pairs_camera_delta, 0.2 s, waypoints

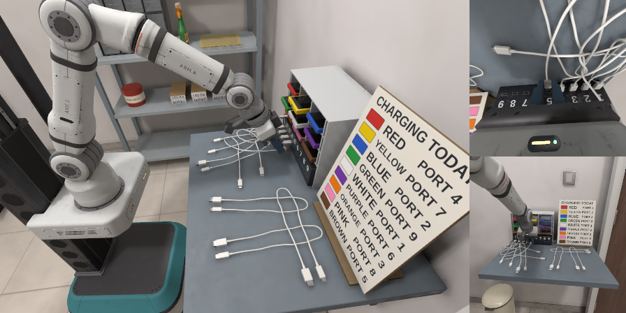R 135 -30 735, 54 59 59, -11 -65 75, 15. Camera 508, -5 -75 -66

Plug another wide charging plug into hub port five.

position x=+6 y=+0 z=+1 grip=-15
